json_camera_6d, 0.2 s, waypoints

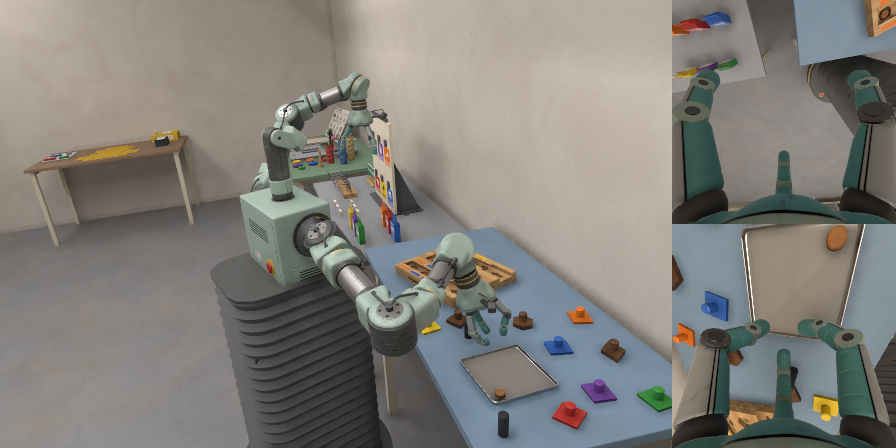R 383 270 1202, 44 86 25, -85 31 42, 38, tips 0 -27 147, 23 13 147, -24 13 147. L 104 -294 1878, 11 92 37, 49 27 -83, 142, tips 0 82 147, 71 -41 147, -71 -41 147. Base. Camera 1648, -11 -92 -37
{"right": {"position": [0.383, 0.270, 1.202], "rotation": [-0.284, 0.393, -0.875, -0.853, 0.312, 0.417], "gripper": 0.038, "thumb": [0.000, -0.027, 0.147], "index": [0.023, 0.013, 0.147], "middle": [-0.024, 0.013, 0.147]}, "left": {"position": [0.104, -0.294, 1.878], "rotation": [0.864, -0.271, 0.424, 0.491, 0.272, -0.828], "gripper": 0.142, "thumb": [0.000, 0.082, 0.147], "index": [0.071, -0.041, 0.147], "middle": [-0.071, -0.041, 0.147]}, "base": [0.000, 0.000, 0.000]}

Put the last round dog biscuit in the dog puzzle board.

{"right": {"position": [0.381, 0.297, 1.144], "rotation": [-0.387, 0.382, -0.839, -0.818, 0.279, 0.504], "gripper": 0.038, "thumb": [0.000, -0.026, 0.147], "index": [0.023, 0.014, 0.146], "middle": [-0.024, 0.014, 0.146]}, "left": {"position": [0.104, -0.294, 1.879], "rotation": [0.864, -0.271, 0.423, 0.491, 0.271, -0.828], "gripper": 0.142, "thumb": [0.000, 0.082, 0.147], "index": [0.071, -0.041, 0.147], "middle": [-0.071, -0.041, 0.147]}, "base": [0.000, 0.000, 0.000]}
